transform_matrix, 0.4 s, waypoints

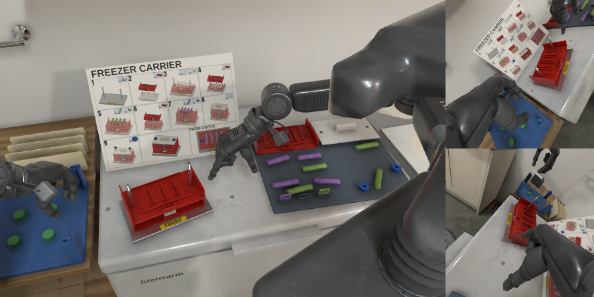R 456 -107 110, -4 1 -100, 36 93 0, 70, tips 15 -12 123, 15 103 124, 6 43 74, -10 41 66, -22 39 59. L 514 282 193, 0 0 -100, -68 73 0, 31, tips 15 -24 124, 23 -70 125, 6 -70 125, -10 -40 66, -21 -39 60. Base. Camera -43 246 782, 61 -39 -69, -54 -84 0
right matrix: -0.931 0.362 -0.042 0.456 0.362 0.932 0.012 -0.107 0.043 -0.004 -0.999 0.110; gripper: 0.070; thumb: 0.015 -0.012 0.123; index: 0.015 0.103 0.124; middle: 0.006 0.043 0.074; ring: -0.010 0.041 0.066; little: -0.022 0.039 0.059
left matrix: -0.730 -0.684 0.002 0.514 -0.684 0.730 -0.005 0.282 0.001 -0.005 -1.000 0.193; gripper: 0.031; thumb: 0.015 -0.024 0.124; index: 0.023 -0.070 0.125; middle: 0.006 -0.070 0.125; ring: -0.010 -0.040 0.066; little: -0.021 -0.039 0.060
base: 0.000 0.000 0.000

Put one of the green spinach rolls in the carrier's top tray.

right matrix: -0.909 0.416 -0.033 0.439 0.416 0.909 0.007 -0.145 0.033 -0.007 -0.999 0.125; gripper: 0.056; thumb: 0.015 -0.001 0.124; index: 0.015 0.091 0.126; ring: -0.010 0.041 0.065
left matrix: -0.730 -0.684 0.003 0.515 -0.684 0.730 -0.004 0.282 0.001 -0.005 -1.000 0.192
